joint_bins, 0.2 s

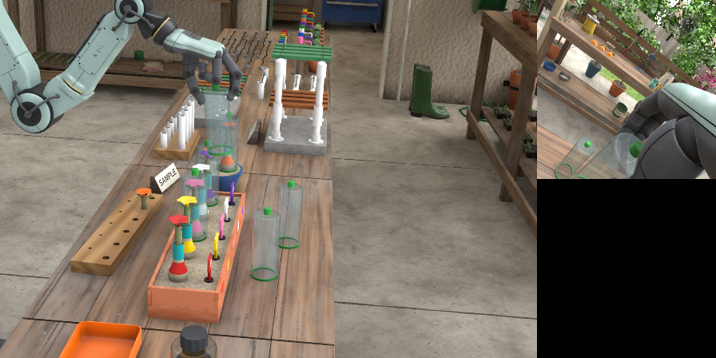R joints -6 22 122 1 -91 0, 676 90 361, 27 4 -96, 95 12 27, 50, tips 20 20 148, 31 89 150, 8 90 150, -13 51 67. Torso joints 743. Base. Camera 1182 -1465 817, -22 90 -37, 97 25 5

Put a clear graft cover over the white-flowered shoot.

134 118 138 130 128 127 78 128 128 128 128 128 128 128 128 128 128 128 128 128 128 128 128
